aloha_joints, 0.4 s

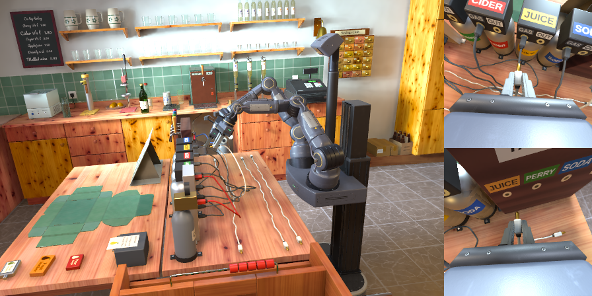R joints 23 28 18 92 -54 30 34, 606 -348 174, 56 -10 -82, -18 -98 0, 15. L joints -78 75 -86 73 46 59 17, 566 -74 263, 55 9 -83, 17 -98 1, 15. Torso joints 496. Base. Camera 684 1579 823, -8 -94 -33, -99 11 -5
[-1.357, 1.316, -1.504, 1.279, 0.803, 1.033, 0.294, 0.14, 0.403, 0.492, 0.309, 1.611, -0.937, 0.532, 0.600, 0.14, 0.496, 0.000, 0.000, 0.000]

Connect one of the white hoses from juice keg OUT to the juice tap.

[-1.182, 1.367, -1.408, 1.050, 0.842, 1.000, 0.227, 0.00, 0.494, 0.576, 0.429, 1.503, -0.841, 0.559, 0.325, 0.00, 0.496, 0.000, 0.000, 0.000]
